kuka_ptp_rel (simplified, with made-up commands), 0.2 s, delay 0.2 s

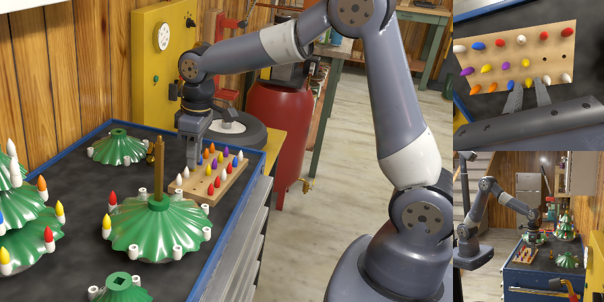R joints -2 36 78 0 66 -13, 543 16 46, 0 0 -100, -26 97 0, 24. Torso joints 524. Base. Camera 89 762 529, 40 -79 -46, -87 -49 9

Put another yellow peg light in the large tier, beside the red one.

PTP_REL {A1 -0.02, A2 0.03, A3 -0.05, A4 -0.02, A5 0.05, A6 0.02}
